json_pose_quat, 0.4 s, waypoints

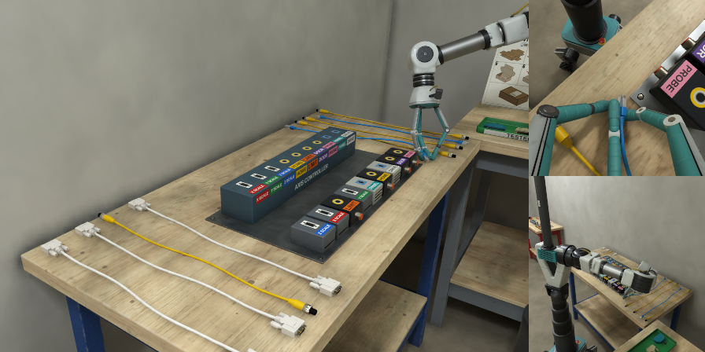R 282 -395 15, -10 39 -91, 97 -15 -17, 15, tips 0 -16 200, -2 10 199, 11 -11 191. Base. Camera 534 947 532, 15 -90 -41, -99 -17 0
{"arm": {"position": [0.282, -0.395, 0.015], "rotation": [0.188, -0.752, -0.626, -0.087], "gripper": 0.015, "thumb": [0.000, -0.016, 0.200], "index": [-0.002, 0.010, 0.199], "middle": [0.011, -0.011, 0.191]}, "base": [0.000, 0.000, 0.000]}

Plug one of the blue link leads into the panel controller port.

{"arm": {"position": [0.277, -0.400, 0.015], "rotation": [0.188, -0.752, -0.625, -0.087], "gripper": 0.013, "index": [-0.010, 0.001, 0.195], "middle": [0.013, -0.003, 0.193]}, "base": [0.000, 0.000, 0.001]}
